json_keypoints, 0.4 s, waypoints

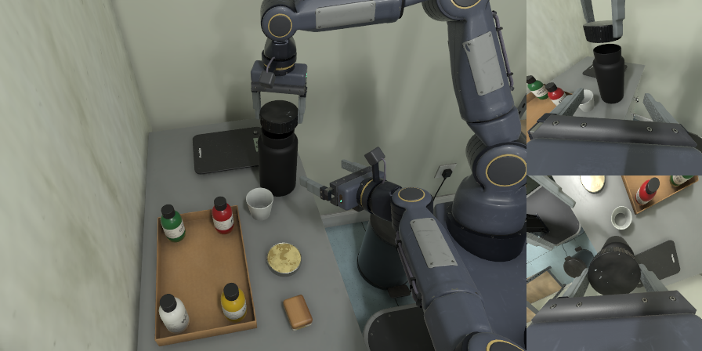R 479 -409 247, 0 1 -100, 93 -36 0, 86. L 398 -283 168, 41 -84 -35, -91 -38 -14, 110. Camera 616 251 771, -10 -67 -73, -98 17 -3
{"right": {"points": [479.0, -409.9, 366.7, 429.4, -389.5, 247.0, 528.1, -428.1, 246.5]}, "left": {"points": [349.4, -181.5, 209.6, 338.7, -307.6, 158.4, 457.5, -258.1, 176.9]}}

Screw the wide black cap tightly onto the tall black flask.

{"right": {"points": [479.6, -420.1, 365.6, 434.4, -404.4, 245.6, 525.5, -434.7, 245.7]}, "left": {"points": [362.0, -240.2, 168.8, 370.5, -372.1, 134.7, 479.7, -301.7, 137.5]}}
